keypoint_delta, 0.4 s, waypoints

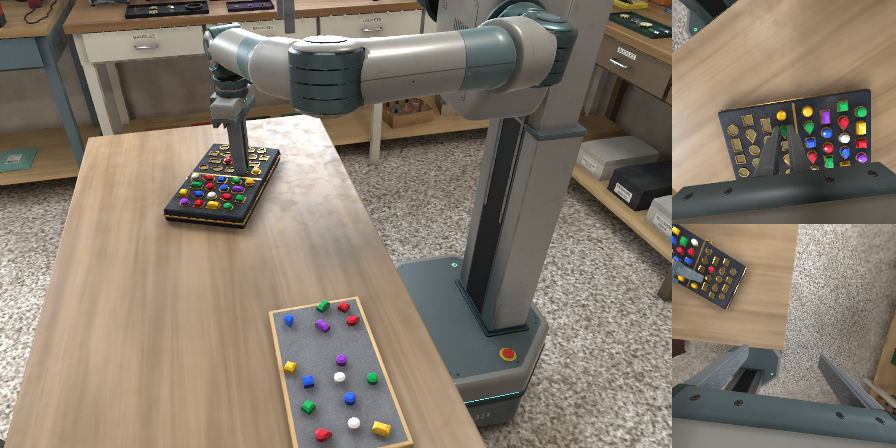R -122 371 1317, 0 100 0, -21 0 98, 128. L -204 582 981, 0 100 0, -18 0 -98, 13. Base. Camera 629, 0 60 80, 100 0 0

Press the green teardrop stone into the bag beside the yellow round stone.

R501499500500501499500500499 L500500501499500482503501512 B500501500
